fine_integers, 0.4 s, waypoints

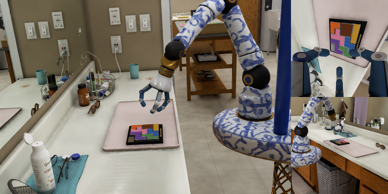R 415 290 123, 34 26 -90, -94 4 -34, 57, tips 0 -36 138, 32 18 138, -32 18 138. Base. Camera -143 1350 591, 45 -83 -33, -89 -46 -7
41477,29041,12310,-19228,19013,-781,5699,0,-3642,13831,3172,1804,13773,-3176,1815,13776,0,0,0

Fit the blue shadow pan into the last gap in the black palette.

41328,28785,14002,-18420,18103,-804,7128,0,-4292,14627,3771,2196,14631,-3777,2208,14633,-3,3,0
